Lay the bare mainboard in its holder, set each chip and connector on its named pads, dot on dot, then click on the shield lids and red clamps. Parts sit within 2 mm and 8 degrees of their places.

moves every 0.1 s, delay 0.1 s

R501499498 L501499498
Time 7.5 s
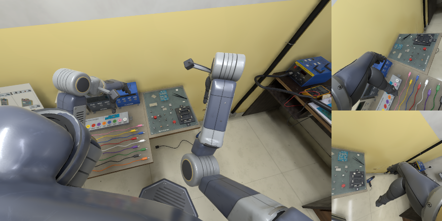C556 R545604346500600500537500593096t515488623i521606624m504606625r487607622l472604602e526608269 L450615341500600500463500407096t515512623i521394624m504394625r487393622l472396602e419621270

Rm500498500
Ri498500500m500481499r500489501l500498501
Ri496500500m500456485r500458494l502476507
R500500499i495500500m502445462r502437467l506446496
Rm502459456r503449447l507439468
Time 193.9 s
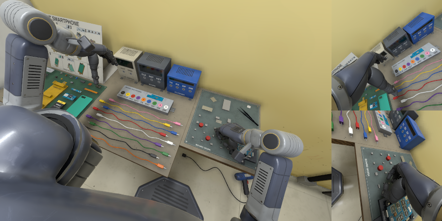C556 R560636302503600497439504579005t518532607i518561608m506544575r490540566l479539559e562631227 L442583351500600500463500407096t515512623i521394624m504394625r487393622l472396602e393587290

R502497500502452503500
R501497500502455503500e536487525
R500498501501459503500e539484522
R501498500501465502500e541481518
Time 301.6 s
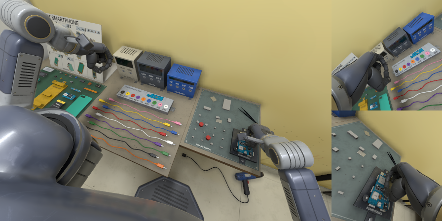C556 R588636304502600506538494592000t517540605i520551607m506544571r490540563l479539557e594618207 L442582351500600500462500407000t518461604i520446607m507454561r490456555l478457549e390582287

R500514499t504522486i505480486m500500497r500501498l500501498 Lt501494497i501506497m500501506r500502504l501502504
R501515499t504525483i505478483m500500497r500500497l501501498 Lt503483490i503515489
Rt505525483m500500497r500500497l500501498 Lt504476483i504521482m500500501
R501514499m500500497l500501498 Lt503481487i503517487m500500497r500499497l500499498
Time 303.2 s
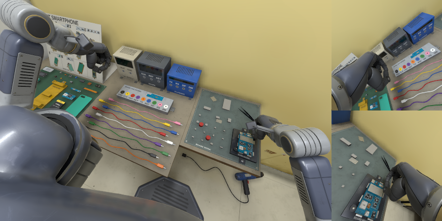C556 R592627309502600505538495592000t517541606i520550607m507545564r490542557l478541552e600614215 L442581351500600500462500407000t517458604i519448606m507456565r490458558l478459553e390582287

Rt503513490i503488491m500500497 Lt503490493i503510493m500500497
Rt502509493i502492494m500501497 Lt502494496i502506496m500499497r500499498l500499498
Rt502506495i502495496m500501497r500501498l500501498 Lt501499499i501501499r500499498
Rt501504496i501498497m500500499l500500499 Lt500504501i500497501m500499498r499499498l500499498
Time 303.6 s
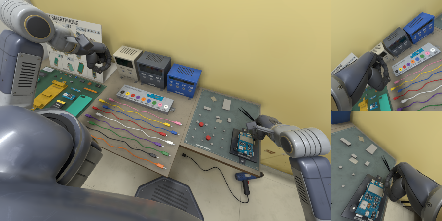C556 R592627309502600505538495592000t517541606i520550607m507546560r490544554l477542550e600614215 L442581351500600500462500407000t518458604i522448606m507455561r490456555l478458550e390582287

Rt500496500i499506500m500498504r500499502l500499501 Lm500500501r499500500l501500501
Rt499486501i496516502m500496509r500497506l501497507 Li499498501m500500504r500501503l501501503
Rt499483501i497519502m500498513r500497511l502497510 Lt501492496i501507496m500501506r500502504l501502504
Rt500487501 Lt503482488i503517488
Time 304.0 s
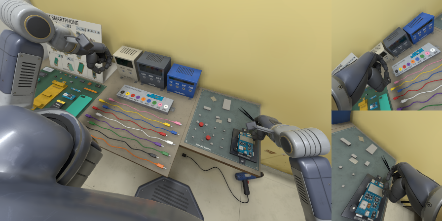C556 R592627309502600505538495592009t517529606i519564608m507542568r490541560l478540555e600614215 L442582351500600500462500407000t517460604i521447606m507455564r490457557l478459552e390582287

Ri499506500 Lt504477483i504520483m500500501l500500501
R498500499t500499500m499501502r500500502 Lt504482487i503516488m500500497r500499497l500499498
R494500497i500499500 Lt503486491i503512491r500499497
R488500496501500500500t500501500i500499500m500500501e498501499 Lt503491494i503509494m500500497l500499498
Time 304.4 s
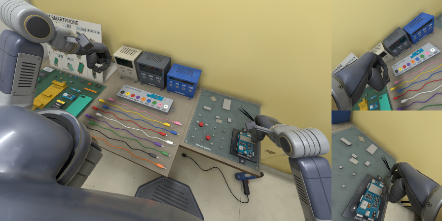C556 R590627308502600505538495592018t517524606i518570608m506544574r490540565l479539559e600615215 L442582351500600500462500407000t516458603i519448606m507456564r490457556l478459551e390582287

R482502494501500499500 Lt502496497i502505497m500499497r500499498l500499498
R480505494501500499500 Lt501500500i501500500r500499498
R484508495t500501500i499499500 Lt501504501i500497502l500499499
R490511496 Lm500500502r500500501l501501501
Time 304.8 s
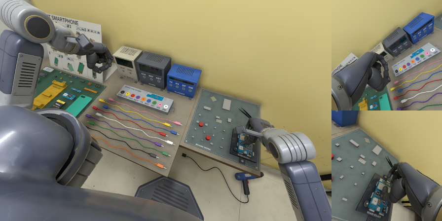C556 R583630307503600506538493592017t517525606i517569608m506543575r490540566l479539559e596617214 L442582351500600500462500407000t517459604i521447606m507455561r490456554l477457549e390582287

R496512498t500501500i500499500 Lm499501504r500501503l501502503
R499511499 Lt502492496i502507495m499501505r500502505l501502504
R500507499 Lt503482488i504517487r500501503
R501504499 Lt504477484i504520483m500500501r500500501l501500501
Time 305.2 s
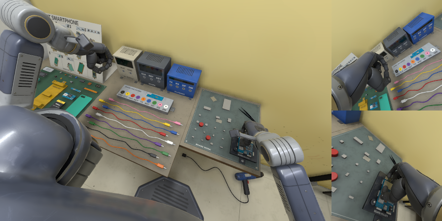C556 R582634306503600506538493592015t517526606i517568608m506543575r490540566l479539559e594619212 L442582351500600500462500407000t518459603i522449605m506456566r490458559l478460553e390582287

Lt503482487i502515488m500500497r500499497l500499498
Lt503486491i503512491
Lt503491494i503509494l500499498
Lt502496497i502504497m500499497r500499498l500499498
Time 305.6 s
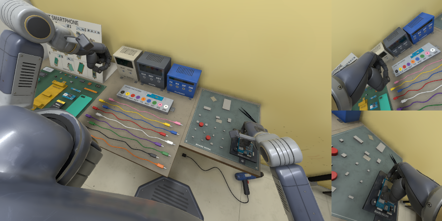C556 R582635306503600506538493592015t517526606i517568608m506543575r490540566l479539559e594619211 L442582351500600500462500407000t516458603i519448606m506456563r490457556l478458551e390582287

Lt502500500i501500500r500499498
R500501499 Lt501504501i500497502
R500502499 Li499497502m500500502r500500501l501500501
Lm500501504r500501503l501501503
